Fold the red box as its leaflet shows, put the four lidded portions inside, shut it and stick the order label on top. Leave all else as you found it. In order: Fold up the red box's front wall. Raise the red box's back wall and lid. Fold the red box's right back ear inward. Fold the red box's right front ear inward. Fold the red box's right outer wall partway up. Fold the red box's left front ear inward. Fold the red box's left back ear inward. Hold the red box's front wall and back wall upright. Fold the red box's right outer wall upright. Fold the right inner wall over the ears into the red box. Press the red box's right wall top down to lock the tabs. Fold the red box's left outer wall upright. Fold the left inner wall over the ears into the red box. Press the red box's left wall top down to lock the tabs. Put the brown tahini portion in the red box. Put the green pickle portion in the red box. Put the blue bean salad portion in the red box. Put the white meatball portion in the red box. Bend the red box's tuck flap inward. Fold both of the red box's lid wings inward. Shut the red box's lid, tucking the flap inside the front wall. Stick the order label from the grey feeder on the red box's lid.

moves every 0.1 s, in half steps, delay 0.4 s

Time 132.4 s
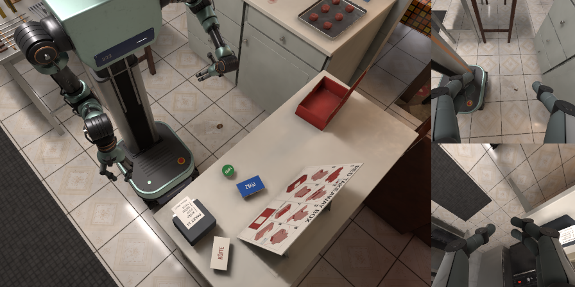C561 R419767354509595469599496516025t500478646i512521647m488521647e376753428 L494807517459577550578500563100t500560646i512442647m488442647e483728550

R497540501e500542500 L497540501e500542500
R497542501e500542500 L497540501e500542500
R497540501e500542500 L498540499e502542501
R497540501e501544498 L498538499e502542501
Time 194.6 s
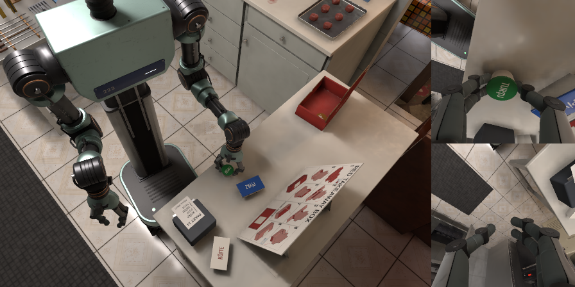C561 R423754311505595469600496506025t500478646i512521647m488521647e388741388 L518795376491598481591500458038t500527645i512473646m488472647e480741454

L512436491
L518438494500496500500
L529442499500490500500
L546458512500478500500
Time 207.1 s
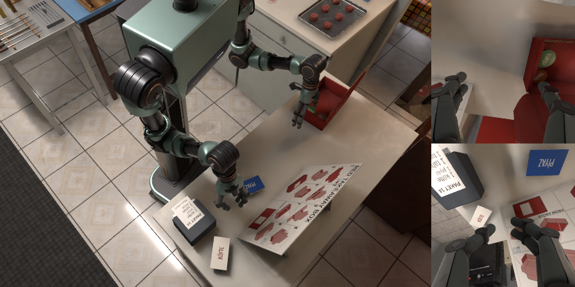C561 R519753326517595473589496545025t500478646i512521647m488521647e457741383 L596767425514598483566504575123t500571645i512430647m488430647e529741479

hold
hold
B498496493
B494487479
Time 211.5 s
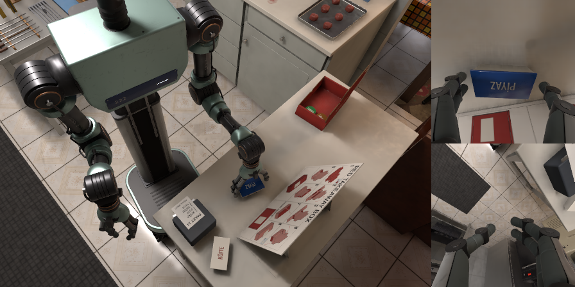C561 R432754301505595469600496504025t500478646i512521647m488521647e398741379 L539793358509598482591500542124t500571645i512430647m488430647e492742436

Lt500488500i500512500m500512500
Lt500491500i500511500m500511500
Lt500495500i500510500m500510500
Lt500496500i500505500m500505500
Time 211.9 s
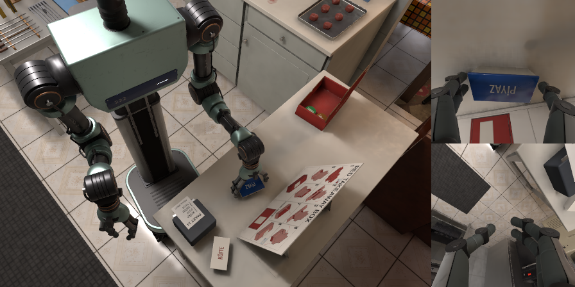C561 R432754301505595469600496504025t500478646i512521647m488521647e398741379 L539794358509598481591500542118t500568645i512433647m488433647e492742437

Li500504500m500499500
Lt500501501i500502500m500502500
Lt500495502i500506501m500508501
Lt500490502i500510501m500512501
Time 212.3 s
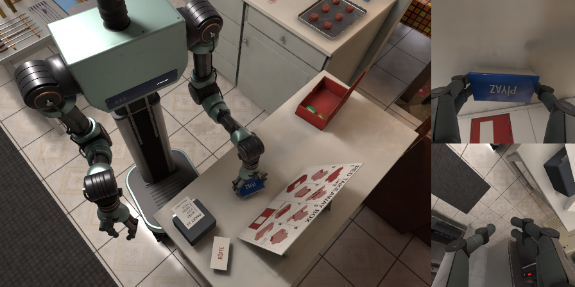C561 R432754301505595469600496504025t500478646i512521647m488521647e398741379 L539794358509598481591500542093t500557645i512447647m488446647e492742437

Li500509500m500509500
Lt500485501i500512500m500512500
Lt500485500
hold
Lt500487500m500512500
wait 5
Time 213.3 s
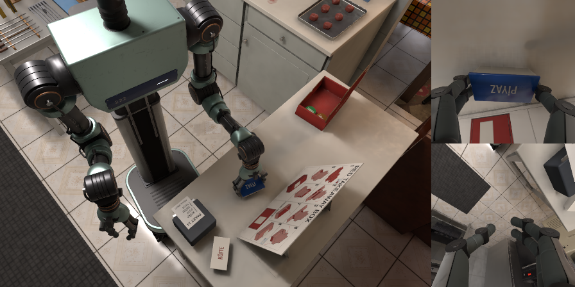C561 R432754301505595469600496504025t500478646i512521647m488521647e398741379 L539794358509598481591500542091t500557645i512449647m488448647e492742437

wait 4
L499472502
L499446502
L500434500
L499436502
L499434502
L499434502
L499436502
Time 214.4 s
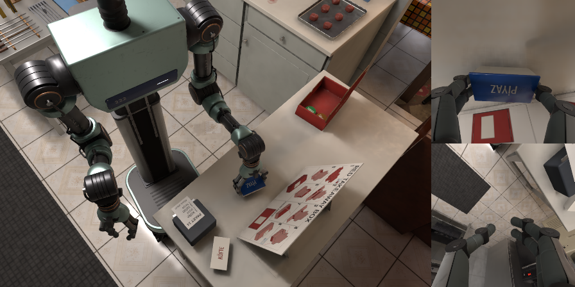C561 R432754301505595469600496504025t500478646i512521647m488521647e398741379 L539789358509598481591500542091t500557645i512449647m488448647e492742436

L499438502
L497462501
L497484501
hold
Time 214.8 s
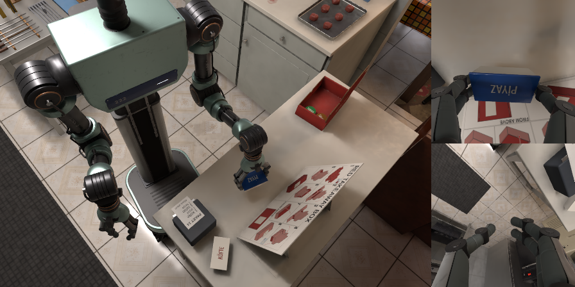C561 R432754301505595469600496504025t500478646i512521647m488521647e398741379 L539776358509598481591500542091t500557645i512449647m488448647e494742434

hold
hold
hold
hold
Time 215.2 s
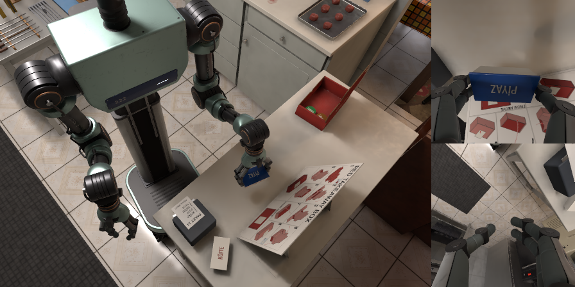C561 R432754301505595469600496504025t500478646i512521647m488521647e398741379 L539768358509598481591500542091t500557645i512449647m488448647e495742431

L499498502
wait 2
L499498502 B501502504
B504509515
B507519531
B511529547
B513537560
B515543568
B516546573
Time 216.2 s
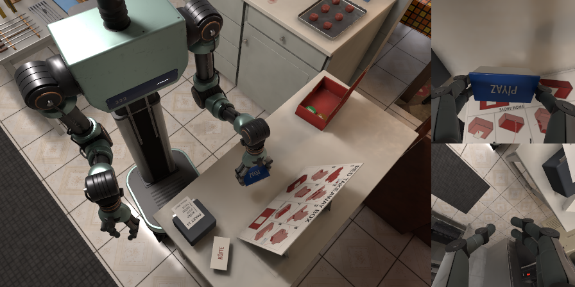C561 R434754301506595469600496506025t500478646i512521647m488521647e400741379 L541768360509598482590500544091t500557645i512449647m488448647e496742433

B516545572
B514541566
B512536559
B510529547
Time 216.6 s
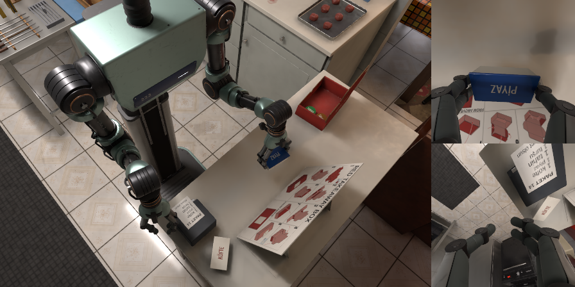C561 R468754306510595470598496522025t500478646i512521647m488521647e422741378 L564768382512598483582500558091t500557645i512449647m488448647e508742446

B507519531
B504509515
hold
hold
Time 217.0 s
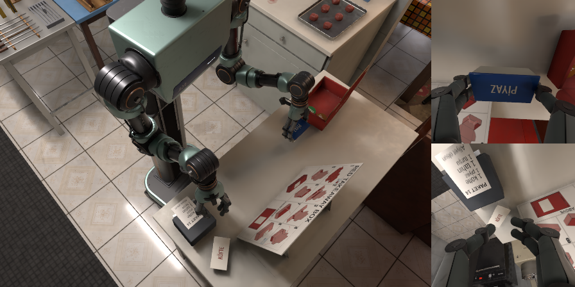C561 R507753321516595472592496540025t500478646i512521647m488521647e448741381 L587768413515598486569500572091t500557645i512449647m488448647e519742465

L495496497501500498500
hold
hold
hold
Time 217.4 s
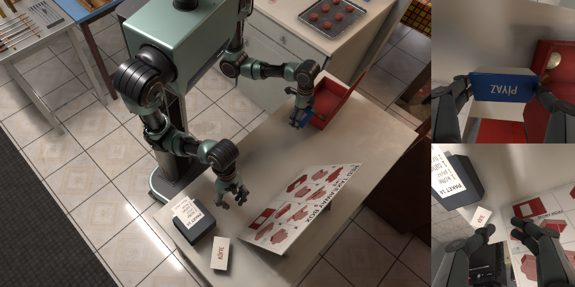C561 R518753327517595473589497545025t500478646i512521647m488521647e455741383 L592768423515598486565500576091t500557645i512449647m488448647e521742471

hold
hold
hold
hold
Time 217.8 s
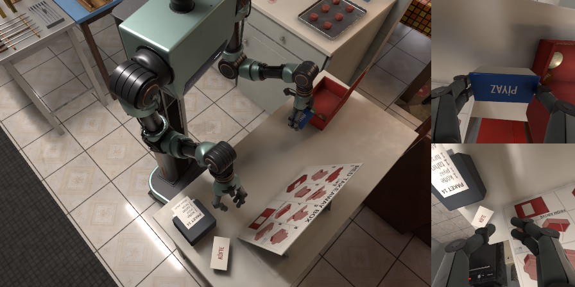C561 R517754326517595474589496545025t500478646i512521647m488521647e455741383 L592768422516598487565500576091t500557645i512449647m488448647e521742471

L527498529
L556498558
L573496576
L571496575
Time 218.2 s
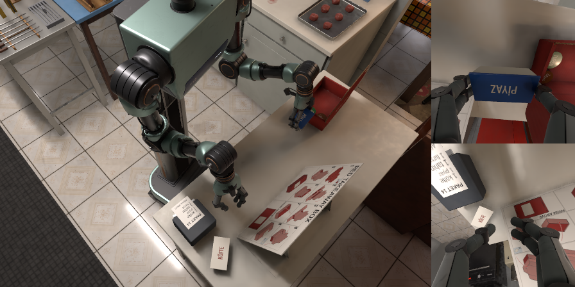C561 R517754326518595474589496545025t500478646i512521647m488521647e455741383 L592768422516598487565500576091t500557645i512449647m488448647e521742471

L571496572
L567496570500498500500
L567496570
L565496569
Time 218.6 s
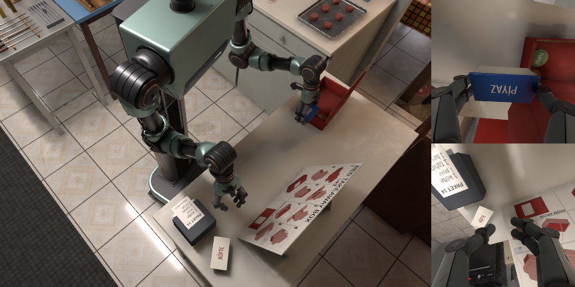C561 R518754326518595474589496545025t500478646i512521647m488521647e455741383 L601768431516598487565499576091t500557645i512449647m488448647e534739486

L567496570
L569496571
L569496571498498499500
L562494567
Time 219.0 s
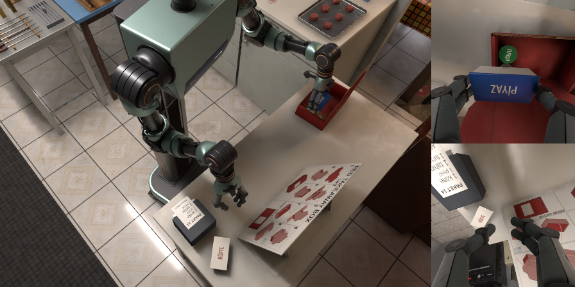C561 R518753326518595474589496545025t500478646i512521647m488521647e455741383 L616768446516598487564500577091t500557645i512449647m488448647e549728505

L537494542
hold
L497496501
hold
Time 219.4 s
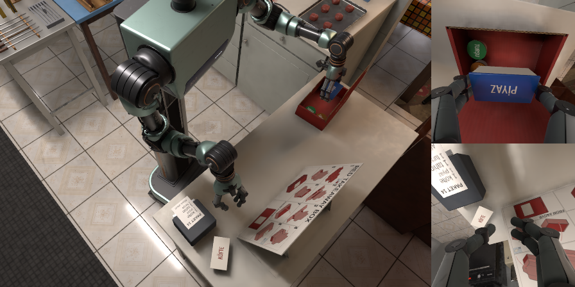C561 R518753326517595474589496545025t500478646i512521647m488521647e455741383 L631768461515598486564501577091t500557645i512449647m488448647e557717515

hold
hold
hold
L497496498
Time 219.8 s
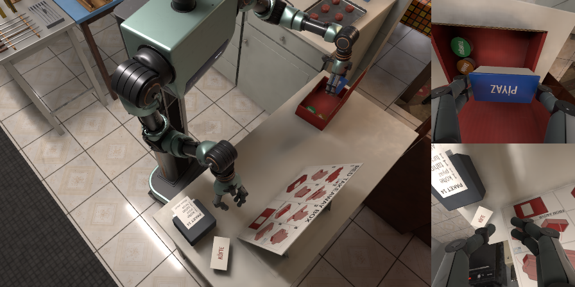C561 R518753326517595474589496545025t500478646i512521647m488521647e455741383 L636768467516598486564501577091t500557645i512449647m488448647e559714517

hold
hold
hold
L505514484
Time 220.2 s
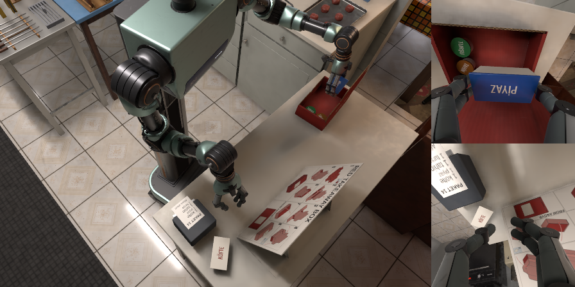C561 R518753326517595474589496545025t500478646i512521647m488521647e455741383 L636768467516598486564500577091t500557645i512449647m488448647e559714517

L515534469
L514546466
L510546476
L503550488
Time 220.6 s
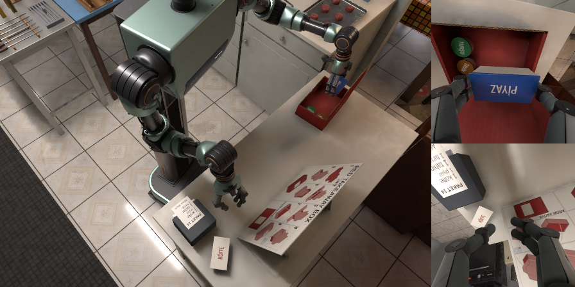C561 R518753326517595474589496545025t500478646i512521647m488521647e455741383 L636768466516598486564500577091t500557645i512449647m488448647e559714517

L498550496
L494552501
L496550502
L497538498
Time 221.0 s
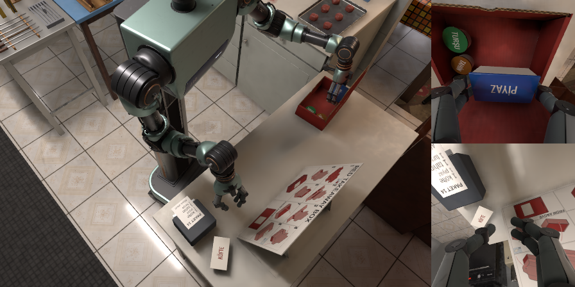C561 R518754326517595474589496545025t500478646i512521647m488521647e455741383 L639777461515598486564501577091t500557645i512449647m488448647e559722506

L498520499
L498512499
L497510501
hold
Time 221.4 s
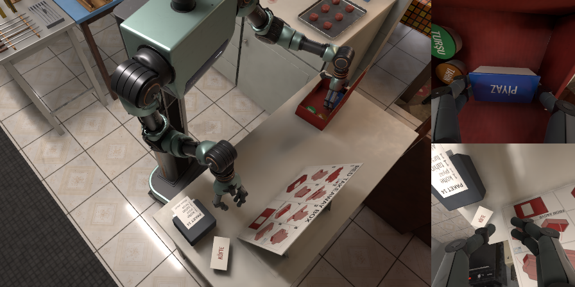C561 R518753326518595473589496545025t500478646i512521647m488521647e455741383 L639788461516598486564501577091t500557645i512449647m488448647e557725501

L497500501
hold
hold
Lt500490501i500508500m500509500
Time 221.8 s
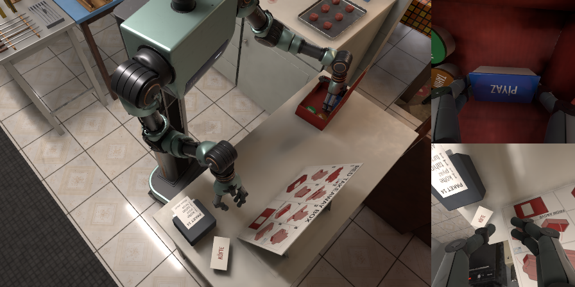C561 R518754326517595474589496545025t500478646i512521647m488521647e455741383 L639793460516598486564501577091t500557645i512449647m488448647e557726499

Lt500497500i500503500m500503500
Lt500501500i500499500m500499500
Lt500502500i500498500m500498500
Lt500503500i500497500m500497500
Li500497500
Lm500498500
Lt500499500i500498500m500498500
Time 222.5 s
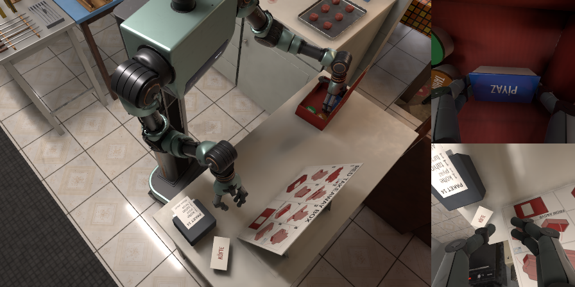C561 R518753326517595474589496545025t500478646i512521647m488521647e455741383 L639793460516598486564500577094t500559645i512448647m488447647e557726499

Li500498500
Lt500498500
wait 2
L496496500
L496482500
L498466499
L498458499
L498454499t500499501
L497448501
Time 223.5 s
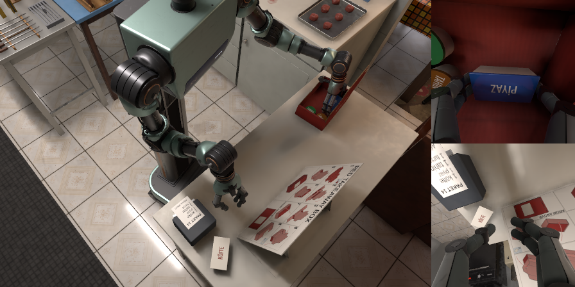C561 R518753326517595474589496545025t500478646i512521647m488521647e455741383 L639793460516598486564500577098t500559645i512443647m488443647e557726499

L497440501
L497434501
L497432501
L498454499
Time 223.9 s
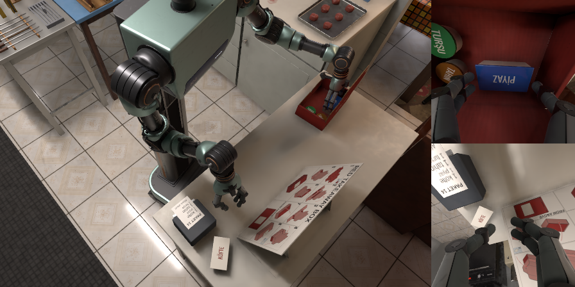C561 R518753326517595474589496545025t500478646i512521647m488521647e455741383 L639786460516598486564500577098t500559645i512443647m488443647e558725502

hold
L497496501
hold
L492492497500498500500t500505500i500495500m500495500
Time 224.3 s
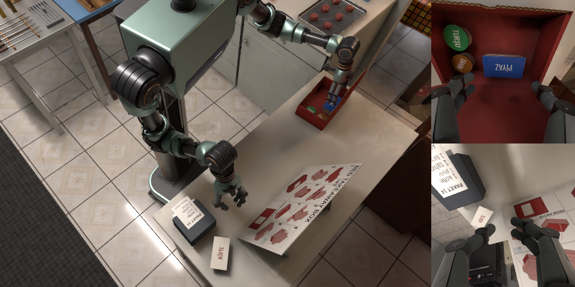C561 R518753326517595474589496545025t500478646i512521647m488521647e455741383 L639773460516598486564500577098t500558646i512443647m488443647e560721507

L469468490500488500500t500513500i500487500m500487500
L442438480500478500500t500515500i500484500m500484500
L425420472500472500500
L423418473500470500500t500505499
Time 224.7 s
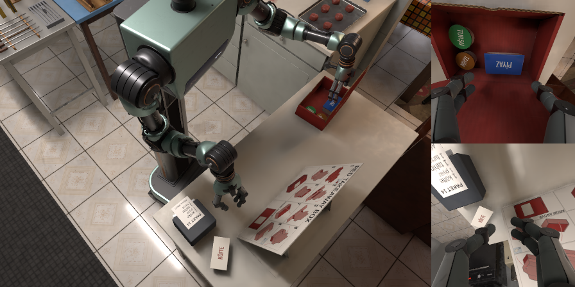C561 R518754326517595474589496545025t500478646i512521647m488521647e455741383 L639771460516598486564500577098t500558646i512443647m488443647e561720508

L425422472500470500500
L425422472499470502500
L426424468499470502500
L431434464499470502500
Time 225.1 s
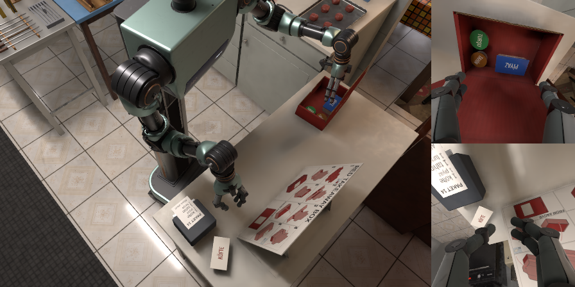C561 R518753326517595474589496545025t500478646i512521647m488521647e455741383 L630761457518598489553500585126t500573646i512427647m488427647e558718513

L447472446493472500500
L471518430488474497500
L490546425492478497500
L500556432499482497500
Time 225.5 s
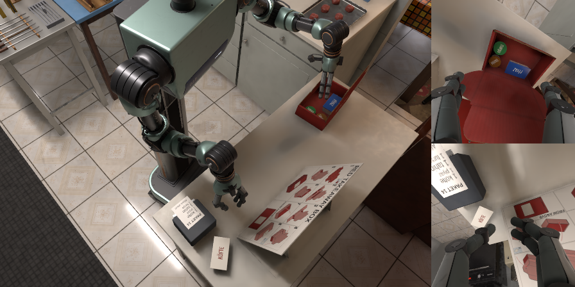C561 R518753326517595474589496545025t500478646i512521647m488521647e455741383 L615745451520598492534500594126t500575645i512426647m488426647e558717515

L508562434506484501500
L510570431510484504500
L505556442508488505500
L500528469505494503500
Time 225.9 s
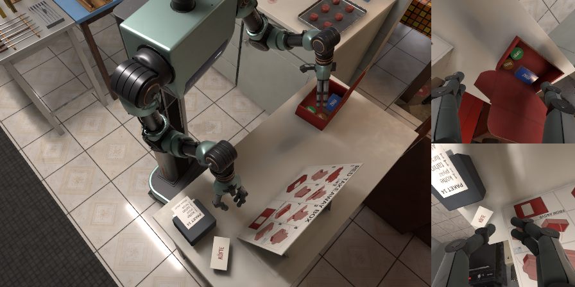C561 R518753326517595473589496545025t500478646i512521647m488521647e455741383 L608746438523597491515506599126t500575645i512426647m488426647e550732494

hold
hold
hold
hold
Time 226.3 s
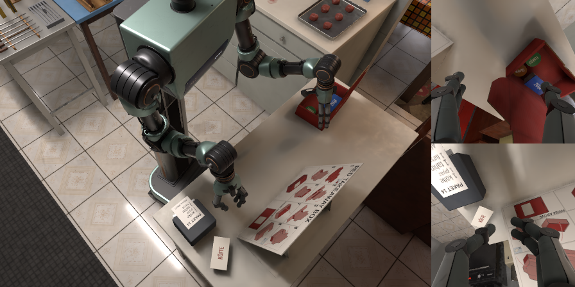C561 R518754326517595474589496545025t500478646i512521647m488521647e455741383 L610759425520598498504501600126t500575645i512426647m488426647e540738467

L500500500
hold
hold
L499498502
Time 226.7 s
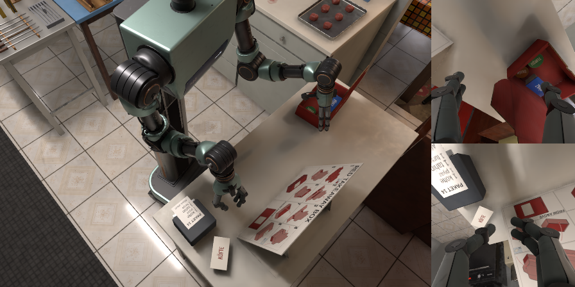C561 R517753326518595474589496545025t500478646i512521647m488521647e455741383 L610760424520598499504500600126t500575645i512426647m488426647e539738465

hold
hold
hold
B498495493
B495486481
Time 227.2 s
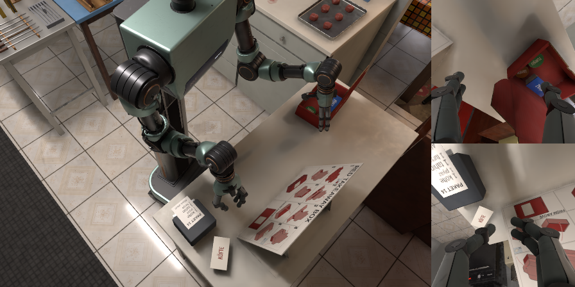C561 R518754326518595474589496545025t500478646i512521647m488521647e455741383 L610760424520598499504500600126t500575645i512426647m488426647e540738466

B491476467
B487467454
B483459444
B480452435
B477448428
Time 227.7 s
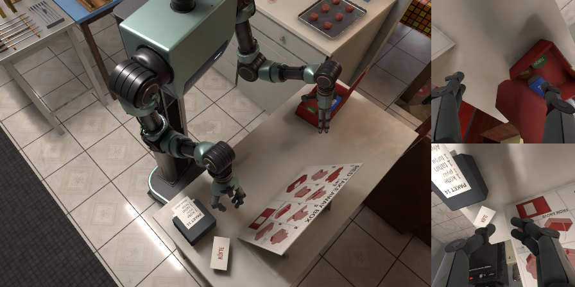C561 R514753324516595473590497543025t500478646i512521647m488521647e452741382 L609761421520598498506501600126t500575645i512426647m488426647e539738463

B476446423
B475444420
B476446422
B477448426
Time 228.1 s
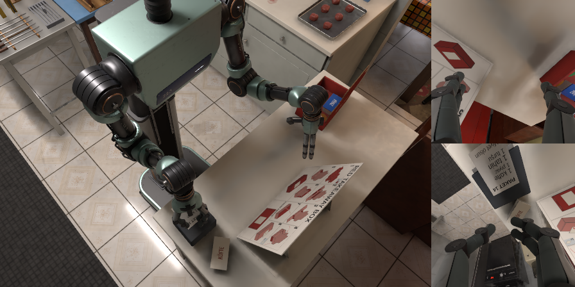C561 R481754308512595471596496529025t500478646i512521647m488521647e429741376 L589760389520598495521501598126t500575645i512426647m488426647e527738442

B479452432
B481457439
B485464450
B489473462
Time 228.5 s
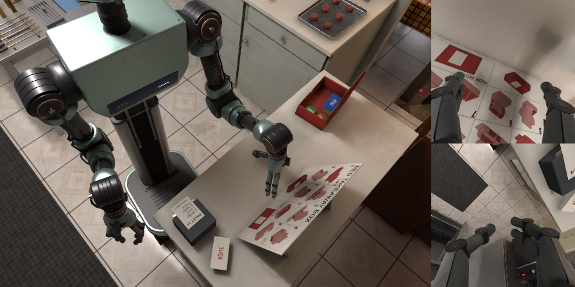C561 R431754297506595469600496507025t500478646i512521647m488521647e396741374 L555760351518598491543500590126t500575645i512426647m488426647e506738417

B494484477
B497493489
hold
hold
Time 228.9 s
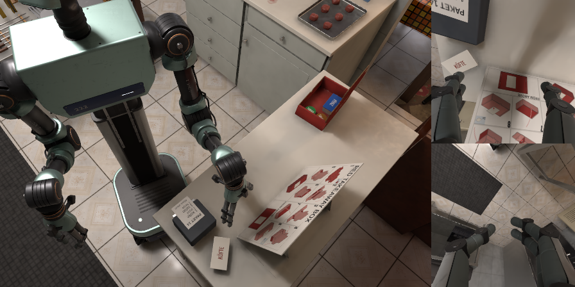C561 R390754296501595468599496489025t500478646i512521647m488521647e369741378 L521760327517598488558500581126t500575645i512426647m488426647e486738400

hold
hold
hold
hold
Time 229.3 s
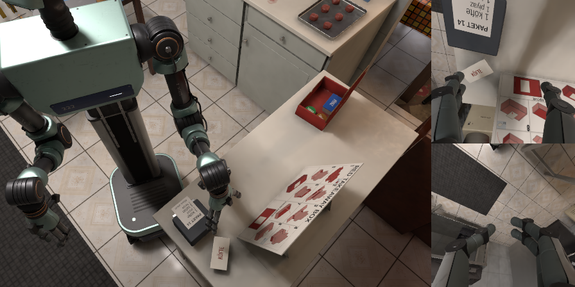C561 R380754296499595468599496484025t500478646i512521647m488521647e364741379 L513760322516598487562500579126t500575645i512426647m488426647e481738397

hold
hold
hold
hold
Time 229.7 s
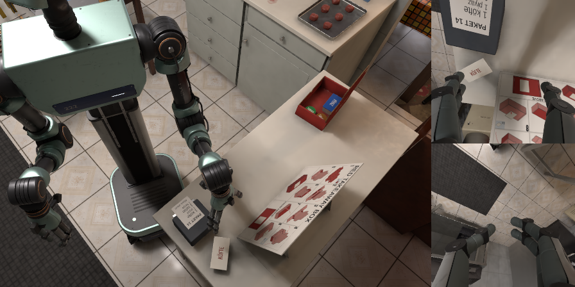C561 R381754297499595468599496484025t500478646i512521647m488521647e364741379 L514760322516598487562500579126t500575645i512426647m488426647e481738397

L493504474500486500500
L489510446500470500500
L488514429500462500500
L488514432501464498500
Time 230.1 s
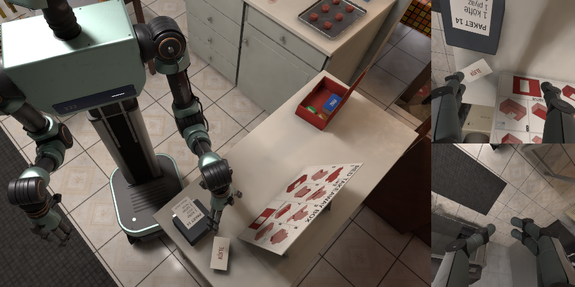C561 R381754296499595468599496484025t500478646i512521647m488521647e364741379 L514760322516598487562500579126t500575645i512426647m488426647e481738397

L488514432499462497500
L489512434498464499500
L491512435498464499500
L490512437498466499500
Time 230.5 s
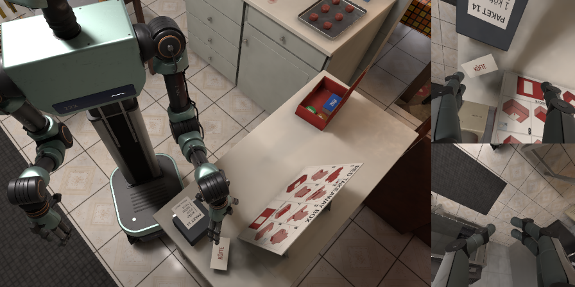C561 R381754297499595468599496484025t500478646i512521647m488521647e364741379 L512763313517598490547500588126t500575645i512426647m488426647e476736387

L493508462498478499500
hold
hold
L500496504
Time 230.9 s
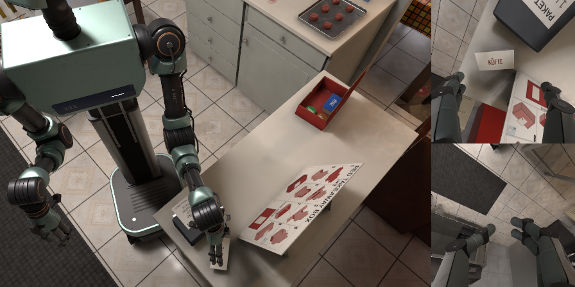C561 R381753297499595468599496484025t500478646i512521647m488521647e364741379 L510766298520598496522500598126t500575645i512426647m488426647e473729374

L501502503
L499524502
L498548503500498500500
L497562505
